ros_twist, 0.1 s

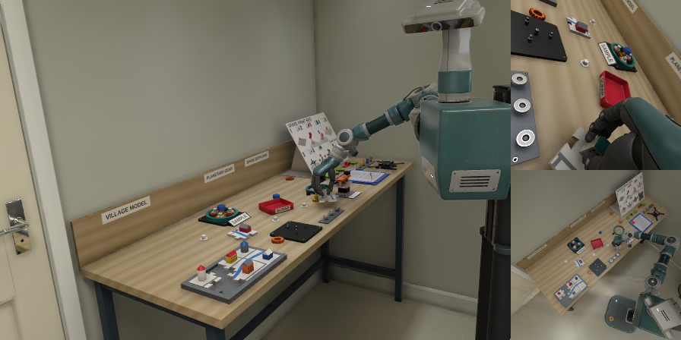R 361 -534 60, 0 0 -100, 95 32 0, 11, tips 16 34 123, 24 59 124, 6 62 125, -10 41 57, -22 41 51. Base. Camera 368 1094 582, 15 -96 -25, -99 -14 -7

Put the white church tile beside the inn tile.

twist: {linear: {x: 0.043, y: 0.079, z: 0.124}, angular: {x: 0.00, y: 0.00, z: -0.09}}
gripper: {position: 0.000}
thumb: {thumb_x: 0.000, thumb_y: 0.000, thumb_z: 0.000}
index: {index_x: 0.000, index_y: 0.000, index_z: 0.000}
middle: {middle_x: 0.000, middle_y: 0.000, middle_z: 0.000}
ring: {ring_x: 0.000, ring_y: 0.000, ring_z: 0.000}
little: {little_x: 0.000, little_y: 0.000, little_z: 0.000}
cmd_vel: {linear: {x: 0.000, y: 0.000}, angular: {z: 0.00}}
